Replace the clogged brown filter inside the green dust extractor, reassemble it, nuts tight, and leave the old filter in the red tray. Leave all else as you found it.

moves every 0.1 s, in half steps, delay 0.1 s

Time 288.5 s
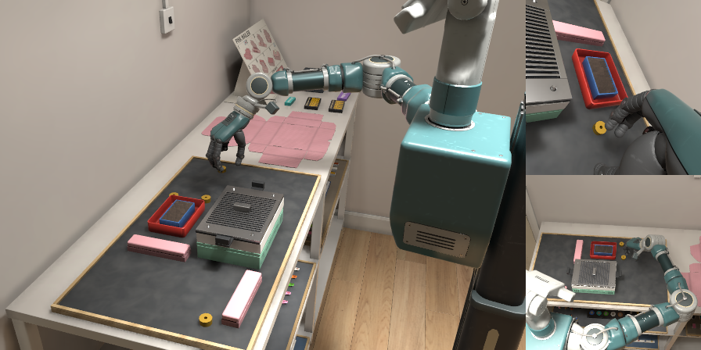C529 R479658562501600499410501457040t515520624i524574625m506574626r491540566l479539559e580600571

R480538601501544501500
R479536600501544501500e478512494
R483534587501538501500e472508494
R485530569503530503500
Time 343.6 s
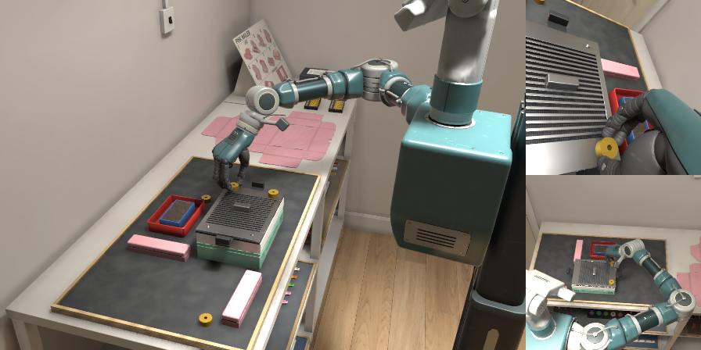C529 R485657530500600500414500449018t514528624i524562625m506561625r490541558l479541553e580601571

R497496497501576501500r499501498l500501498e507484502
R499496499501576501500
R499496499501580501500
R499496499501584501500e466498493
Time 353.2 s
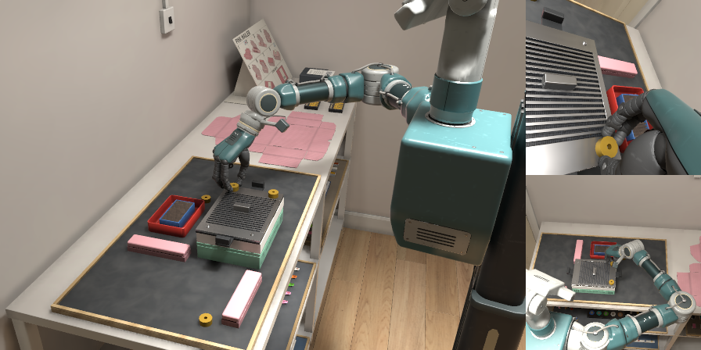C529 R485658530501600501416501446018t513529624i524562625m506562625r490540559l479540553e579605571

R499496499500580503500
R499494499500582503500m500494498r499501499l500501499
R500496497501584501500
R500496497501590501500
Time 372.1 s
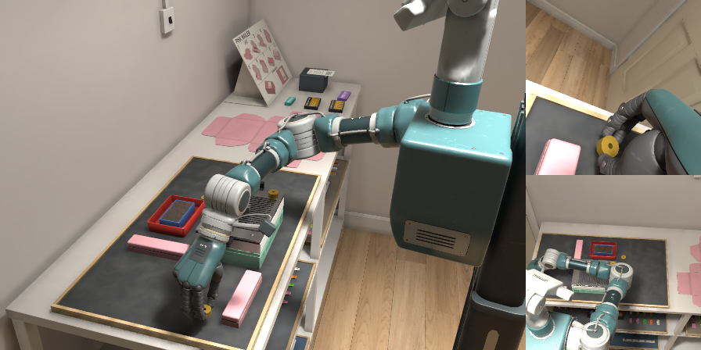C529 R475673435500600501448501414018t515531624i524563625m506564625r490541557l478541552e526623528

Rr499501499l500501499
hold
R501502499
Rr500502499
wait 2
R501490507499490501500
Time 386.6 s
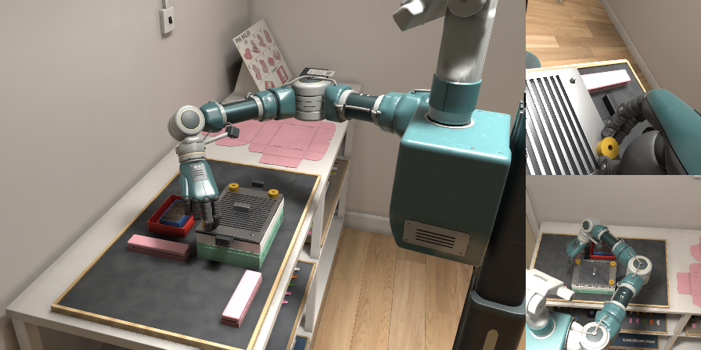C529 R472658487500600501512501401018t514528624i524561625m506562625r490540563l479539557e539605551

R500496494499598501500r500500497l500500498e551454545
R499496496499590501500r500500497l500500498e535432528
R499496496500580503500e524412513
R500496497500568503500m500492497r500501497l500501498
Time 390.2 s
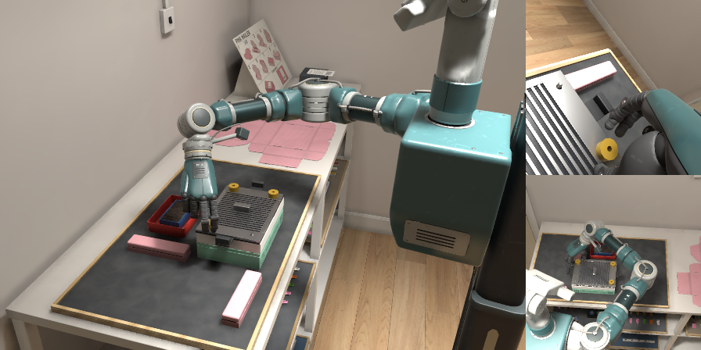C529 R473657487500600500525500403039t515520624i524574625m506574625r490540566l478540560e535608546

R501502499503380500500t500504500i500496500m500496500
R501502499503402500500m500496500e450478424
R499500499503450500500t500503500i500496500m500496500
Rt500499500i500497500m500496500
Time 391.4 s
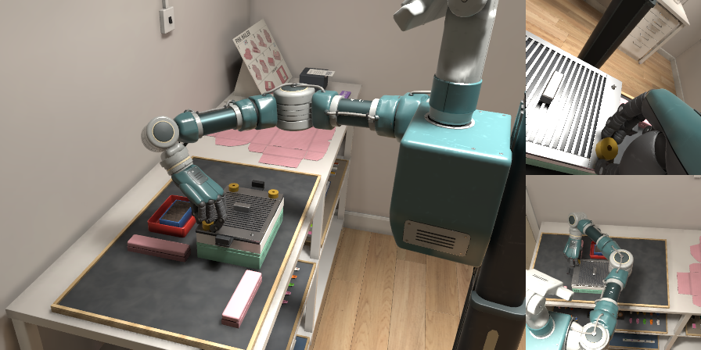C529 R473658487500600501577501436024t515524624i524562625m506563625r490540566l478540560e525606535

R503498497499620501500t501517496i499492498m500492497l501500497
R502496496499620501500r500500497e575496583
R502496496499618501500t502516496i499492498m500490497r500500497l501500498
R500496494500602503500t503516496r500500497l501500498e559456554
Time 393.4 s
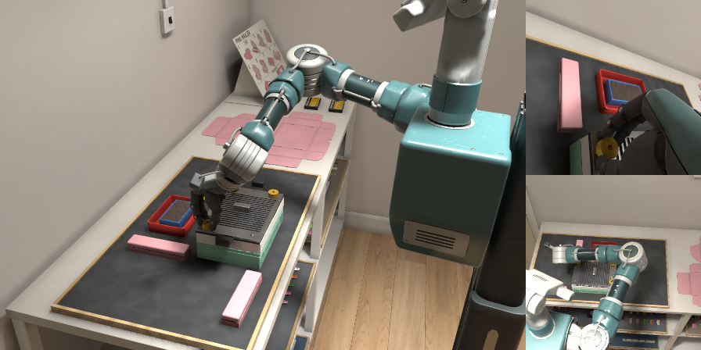C529 R472658488499600500439499579018t515528624i524561625m505561625r489542556l478542551e527587536

R503496497501482499500t500499500i500501500m500501500r500499500
R503496497500438497500r500499500
R502494496500402497500t499498500i499501500m500501500e559484568
R500494497499384499500t499497500i500501500m500502500
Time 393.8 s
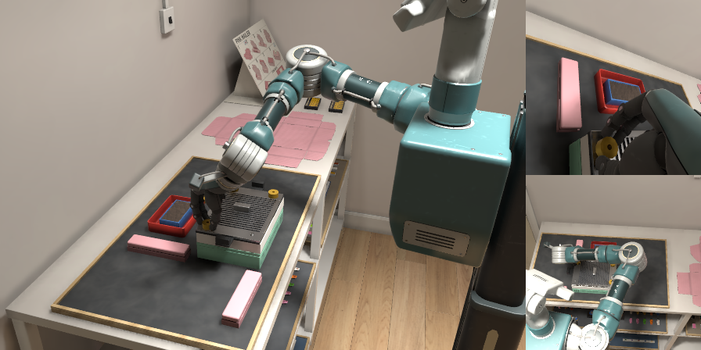C529 R473658488500600501419500559021t516527624i524564626m505563626r490542556l478542551e533585544

R500496497499382499500t500495500i500505500m500506500r500500501l500500501e574494570
R500498497500398500500t500491500i500511499m500512499r500500503l500499503
R499500496500416500500t500494500i500509499m501509499r500499504l501497504e536478524
R499502496499426499500r500499507l500499504
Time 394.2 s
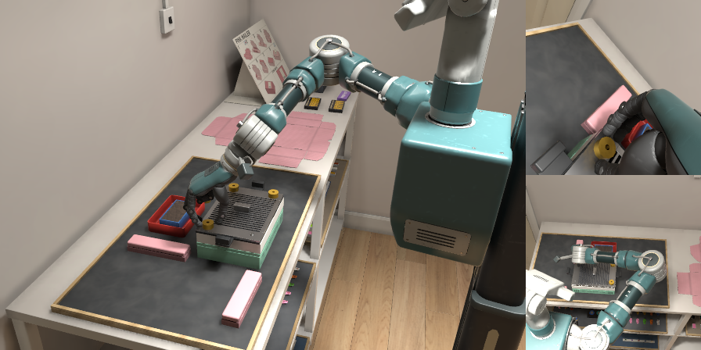C529 R473657487500600501401500483036t516520624i524571625m505572625r490542558l478541552e545582554

R500498497499432499500l501500502
R501498499499436499500r500499505l501500502
R500498497500438500500t500501500r500500502l501500502
R500500494499438501500r500500502e500558511
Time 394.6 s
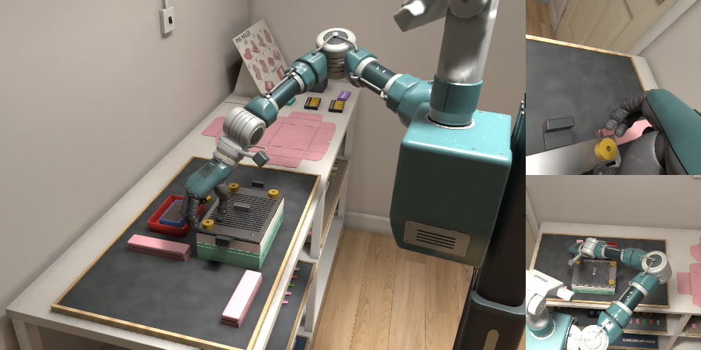C529 R472657487500600501419501442041t515519624i524574625m506574625r490540564l479540556e547581555

R503500494500430500500l500500502e494594508
R506500497500422500500
R504500499500414500500l500500502e474608478
R501500499500402500500
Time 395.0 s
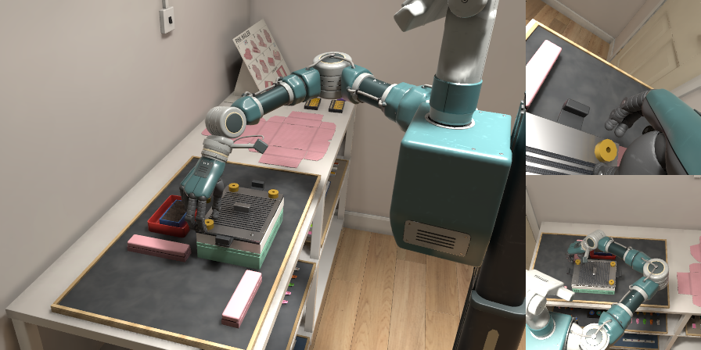C529 R472657487499600501465501406040t515520624i524574625m506574625r490540566l479539558e543602555

R503506500501388499500t500502500i500499500m500498500l500500501
R501502499501380499500t499505500i500496500m500495500
R502502496501380499500
R500502497503380500500t500504500i500496500m500495500e426486405
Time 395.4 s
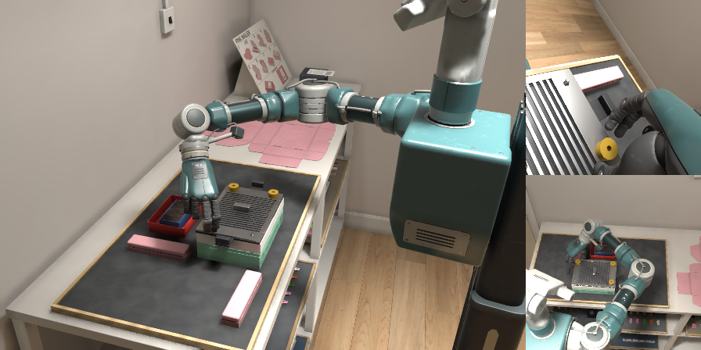C529 R473658487500600500546500411034t515523624i524572625m506571625r490540566l478539559e529608539

R501502499503386500500t500504500i500496500m500495500e439468412
R500502500503424500500t500504500e459464439
R500500500t500499500i500496500m500495500
Ri500496500m500495500
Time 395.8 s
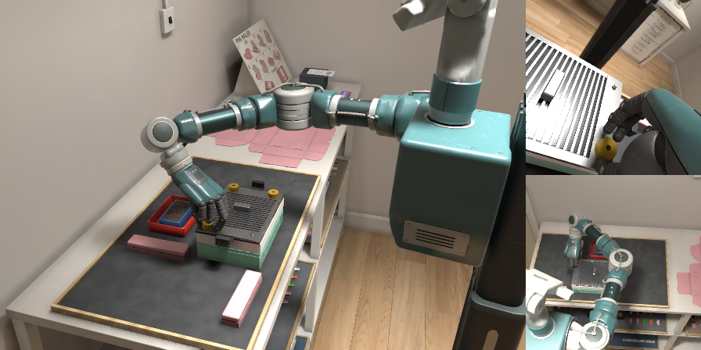C529 R472658487500600499591500459025t515526624i524567625m506566625r490540566l478539559e521603527

R503500500503500500500m500495500
Ri500496500m500495500
Ri500496500m500501500
R500500497501530501500m500501500
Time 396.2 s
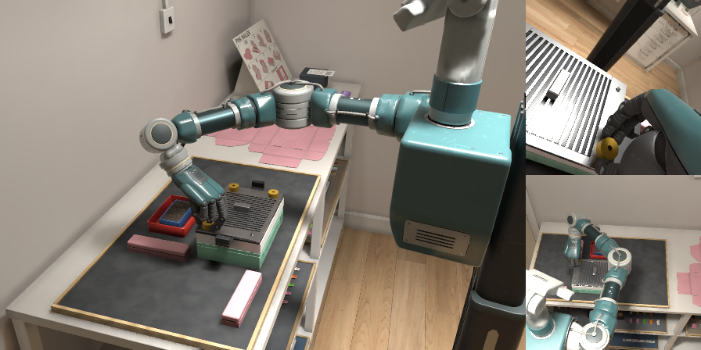C529 R473658487500600500591500459023t515524624i524563625m506561626r490540566l478539559e520603527

R500498497501578501500i500496500
R500498500500610500500t500505499i499499499m500496499r500500499e553512579
R503498500499620501500t501511498i499497499m500494498r500500497l501500498
R502498496500620503500t501516496i498494498m499491497e579498590
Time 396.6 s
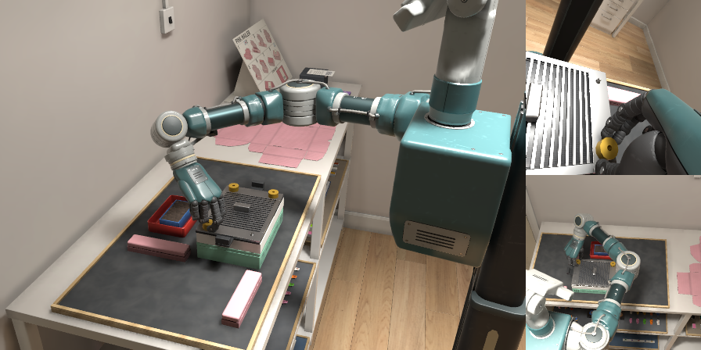C529 R473658487500600501561501421022t515525624i524561625m506563626r490540566l478539559e527605537

R499498496500620503500t502516496i499493498m499490496r500500497l501500497
R499496496499612501500t502516496i499493498m499489496r500500497e568470563
R499496496499598501500l501500498e550452544
R499496496500588503500r500500497l500500498e535426525
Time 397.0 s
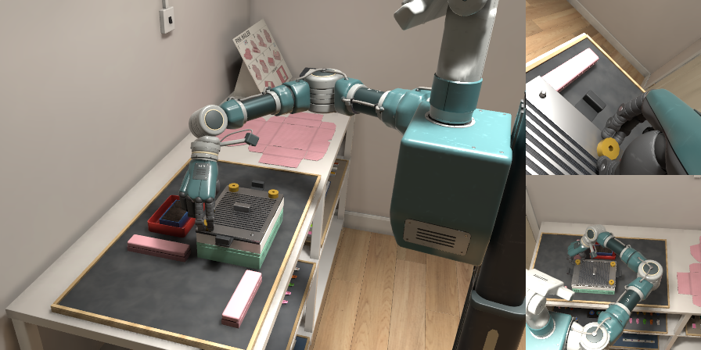C529 R473658487501600501470501405018t515528624i524560625m506562626r490540562l479540556e544599556

R497496497500576503500l500500498e518410508
R499496499499566501500
R499498499499562501500r500501497l500501498
R500498500500562500500
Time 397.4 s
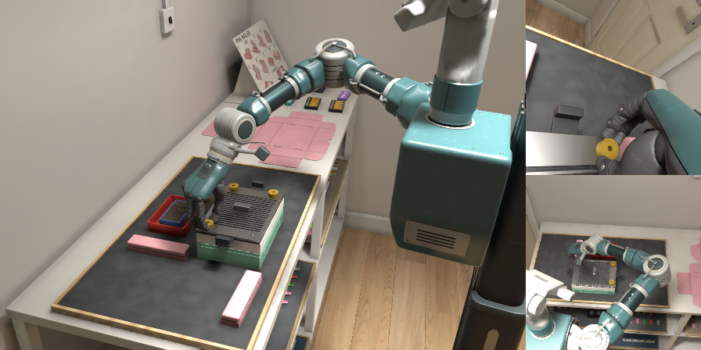C529 R472658487500600501425500434018t516527624i524560625m506561626r490540560l479540554e547583556

R500498500501564501500
R500498500501568501500t500516496r500501498l500501498
R501498501501572501500e479506487
R501498501500580500500
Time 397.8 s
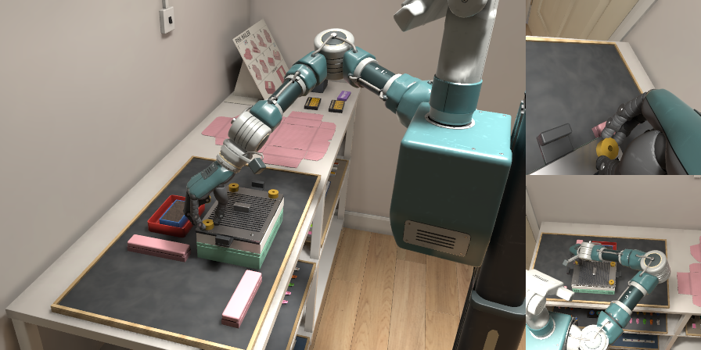C529 R472658487500600501403500477018t516528624i524560625m506561626r490541557l478541552e544581553

R501500499499600501500t499515495i498492497r499502499e449508457
R503500497500614503500
R503500497501620501500e426508421
R504500499500604500500
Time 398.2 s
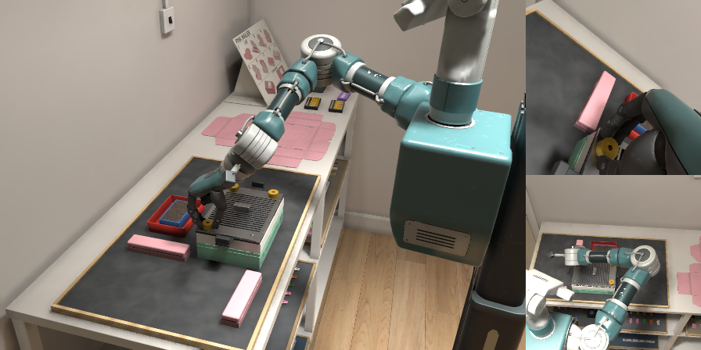C529 R472658487499600500414500550018t515528624i523561625m506562626r490543556l478542551e531583541

R504500499501568499500
R506500497501528499500t500509498i500496499m500494498
R506498497501496499500t500501500i500499500m500499500
R504496499501460499500t500499500i500501500m500501500
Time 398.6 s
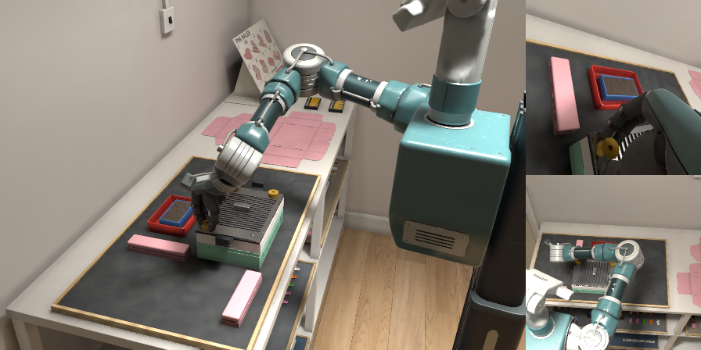C529 R472658487499600501441499581019t515528624i524561625m506562626r489543556l478542551e526585536

R504494499500418497500t500498500i499501500e547482555
R501494499499390499500t500498500i499501500m500502500
R500496497499380499500t500497500i500501500m500502500e574488573
R500498497500388500500t500492500i500509499m500510499r500499502l500499501
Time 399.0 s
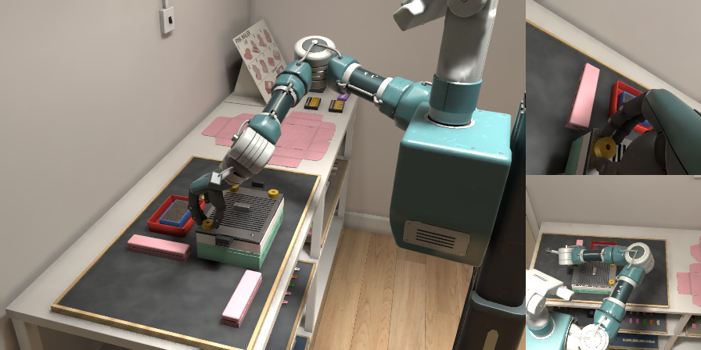C529 R473657488500600501405500531023t515526624i523564626m506564627r489543556l478542551e539582549

R499498496500408500500i500512499m500511499r500498506l501498505e548490540
R499498496499422499500t500496500i500509499m500508499r500499504l500499504e529474516
R500498497499428499500i500503500r501497504l501499503
R500498497499434501500r501498504l500500502
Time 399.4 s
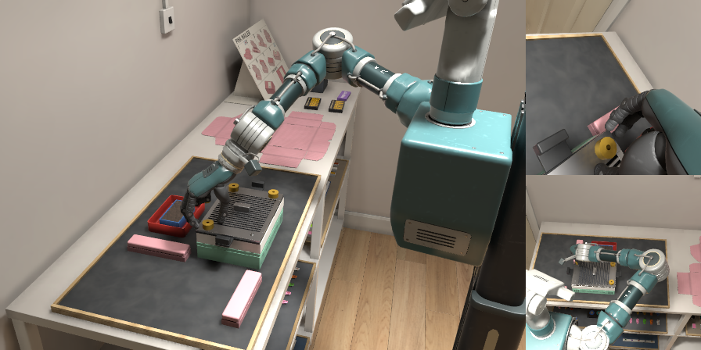C529 R472657487501600501407501464040t515519624i523575625m506574625r490542560l478540555e546578554

R500498497499440501500
R500498497500442500500r500500502l500500502e504548516
R502498496500440500500r499501503l501499503e501586518
R504502496499430499500e498608513
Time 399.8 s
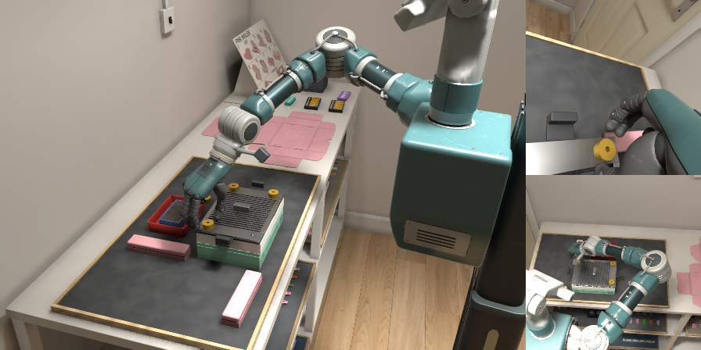C529 R472657487500600501432501427040t515519624i523574625m506575625r490540564l478540557e546587556

R506502497500420500500
R504500499500412500500l500500501e465594472
R501498499500400500500
R503504500501386499500t500503500i500498500m500497500
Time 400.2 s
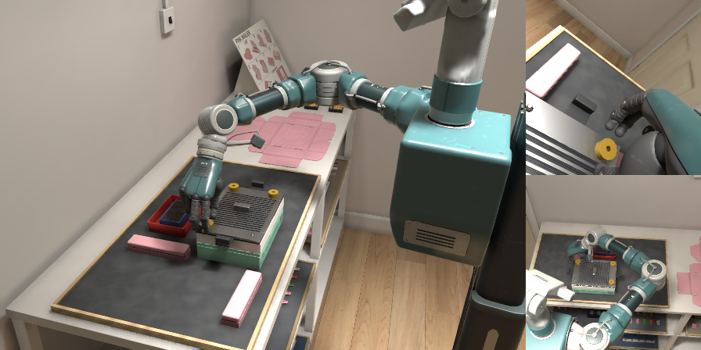C529 R473657487500600501477501403040t515519624i523574625m506575625r490540566l479539559e543602554

R500502497501380499500t500504500i500496500m500495500e420504416
R502504496501380499500t500504500
R500504497503380500500t500504500i500496500m500495500
R500504500503392500500t500503500i500496500m500495500e444480415
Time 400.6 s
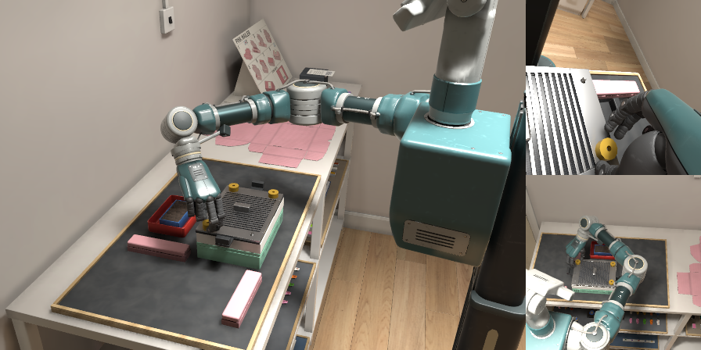C529 R473658487500600500568500427032t515523624i523571625m506570625r490540566l478539560e524607533

R500500500503434500500t500503500m500495500
Rt500503500i500496500m500495500
Rt500503500i500496500m500495500
R501500499503500500500t500499500m500495500
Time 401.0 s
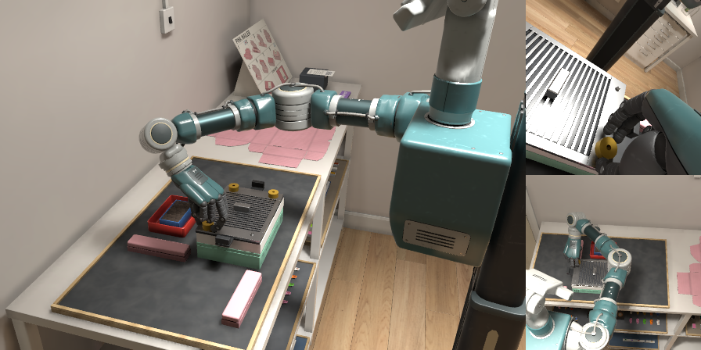C529 R473658487500600500591500459024t515526624i523566625m506564625r490540566l478539560e521604527

Ri500496500m501500500
R501500499503524500500i500496500e505500511
R501500499501568501500i500496500
R501500499499600501500t501504500i500499500m500497500e549510575
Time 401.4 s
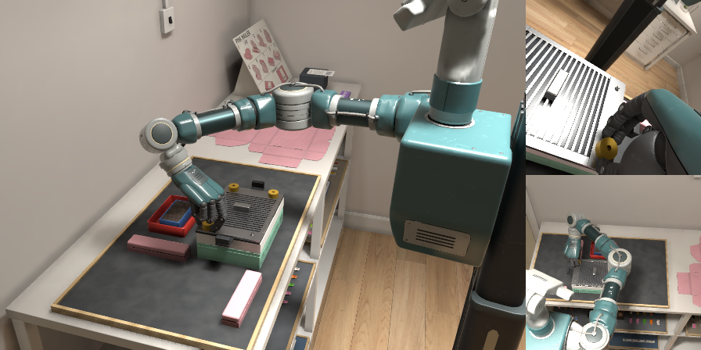C529 R473658487500600501585501447023t515525624i524562625m507563625r490540566l478539560e523605532

R501500499499610501500t501511498i499497499m499494498r500500498l501501498
R500498497501610501500t502516496i499495498m499491497r500500497e568502581
R499500496500610503500t502516496i499494498m499490496l501500497
R499498496499606501500t502516496i499492498m500489496r500500497l501500497e567484566
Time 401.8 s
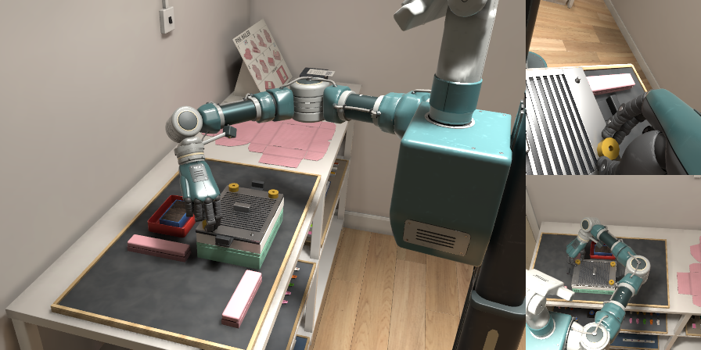C529 R473658487500600502520502402019t515528624i523561625m506562625r490540564l479540558e537605549

R500498497499600501500r500500497
R499498496500592503500t500514496i499494498m500491496r500500497l500500498e544452538
R500498497500582503500t501516495i499493497m499490496r500500497l500500498
R499498499501572501500t500514496i499495498m499491497l500500498
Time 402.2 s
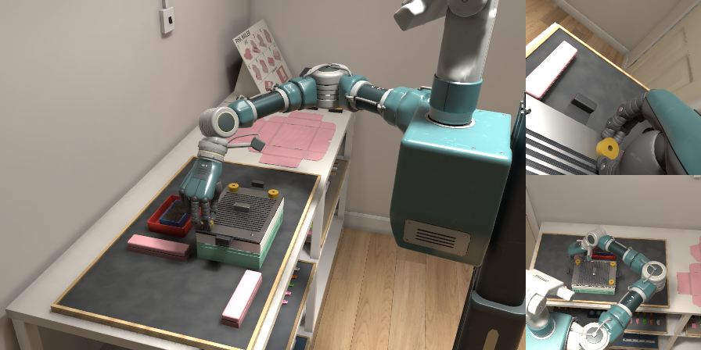C529 R472658487500600501450501413018t515528624i524560625m507562625r490540561l479540555e547596557

R499498499500568500500t500511497i499496498m499492497r500501497l500501498
R500500500499570501500i499496499l500501498e504490502
R501500499499572501500r500501498e505530506
R503500500501570501500r500501498l500501498
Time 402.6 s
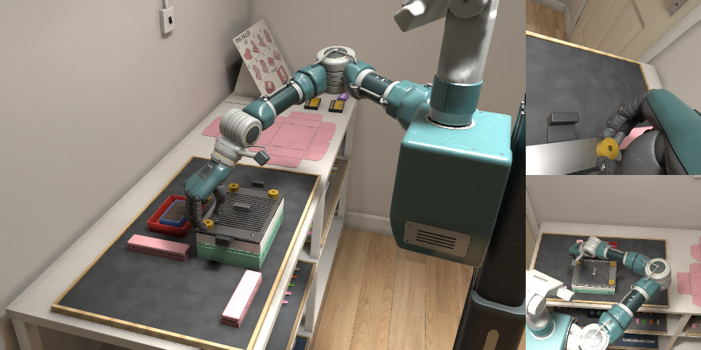C529 R472658487500600501418501443018t515528624i524561625m506562626r490541558l478540553e548592558

R501500501501558501500t501512497
R501500499501542501500t501513497i499494498m500490496r500501499l500501499
R501500499500524500500t501512497m500491496r500502499
Rt501513497m500490496
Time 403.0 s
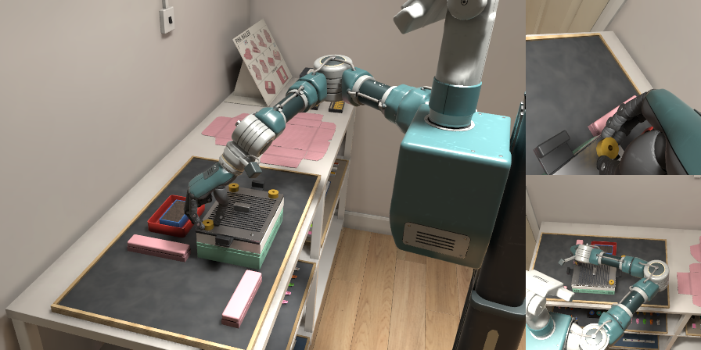C529 R472658487499600501401499485018t515528624i524561625m507562626r490542556l478542551e546597557

Rt500511498i499495499m499492497
Rt500512497i499494498m499491496
R501500499500502500500t501515496i499493498m499490496
R503500500500538500500t501516495m499489495
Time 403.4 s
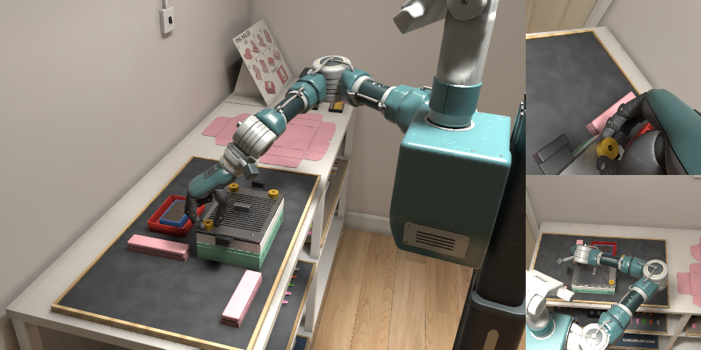C529 R472658487500600500401500486018t515528624i524561625m506562626r490543556l478542551e546597557

R501500501501582499500
R500500500500582500500i498492497e455556458
R501498499501554501500t500514496
R503500500501526501500t500511497i499495498m500492497
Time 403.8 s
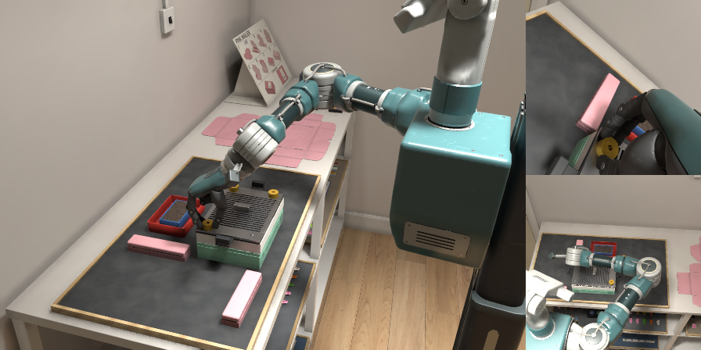C529 R472658487500600500406500534018t515529624i524561625m506562625r490543556l478542551e538605550

R501500499503510500500t500512497i498494498m500491497
Rt500514496i498493498m500490496
Rt500516495
hold
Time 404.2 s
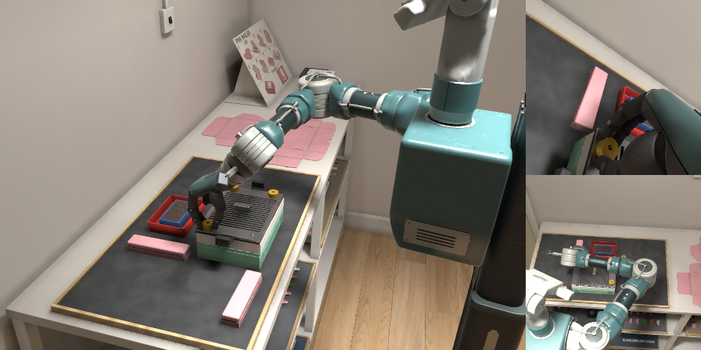C529 R472658488499600501409499541018t515528624i523561625m506562626r490543556l478542551e537605549

R503498500500504500500
R503500500500544500500
R504500499500586500500e446504443
R503500497501578499500t498515495i499492497e448484442
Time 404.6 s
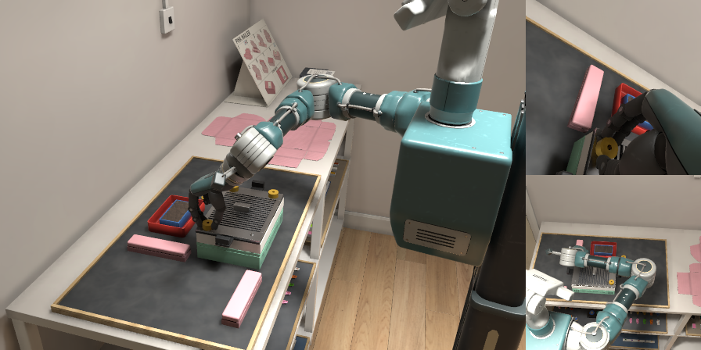C529 R472658488499600500415499553018t516529624i523561625m506561626r490543556l478542551e535606546

R503500497501548499500t498512496i499493497m500491496e469476464
R504500499500522500500t500514496m500490496
Rt501516496
hold
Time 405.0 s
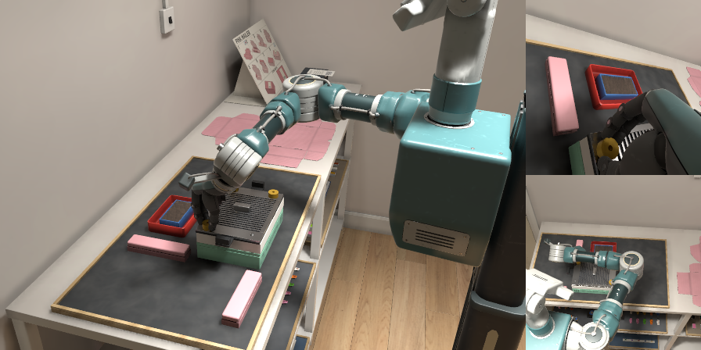C529 R472658488499600501444499583018t514528624i524560625m506562626r490543556l478542551e527603538

hold
Rt500509498i499496499m500494498
Rt500501500i500499500m500499500
Rt500499500i500501500m500501500
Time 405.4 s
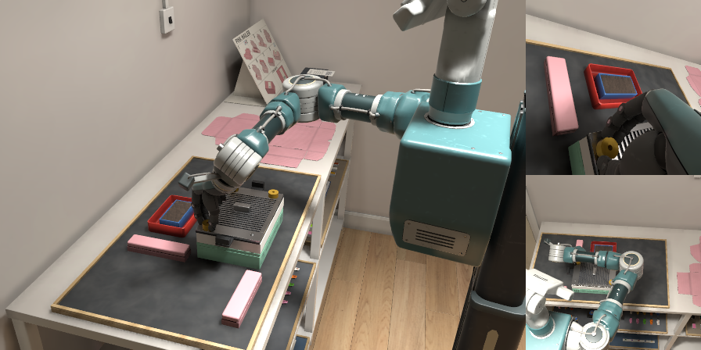C529 R472658488500600501444499583018t515528624i524561625m507562626r490543556l478542551e527603538

Rt499498500i500501500m500502500
Rt499498500i500502500m500502500
Rt499497500i500502500m500502500
Rt500493500i500509500m500511500r500499502l500499501
Rt500492500i499512500m499514499r500498506l501498505
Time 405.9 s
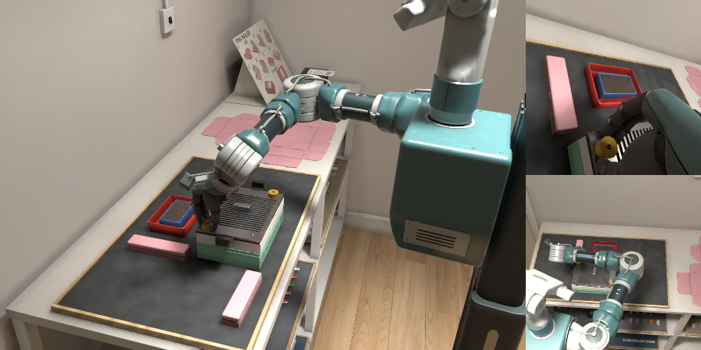C529 R473658488500600501444499583025t514525624i524565625m507565626r490543556l478542551e527603538

Rt501494500i499509500m499513499r500499504l500499504
Rt501498500i500503500r500497504l501498504
Rt501501500m500499500r500498504l501499505
Rm500496500
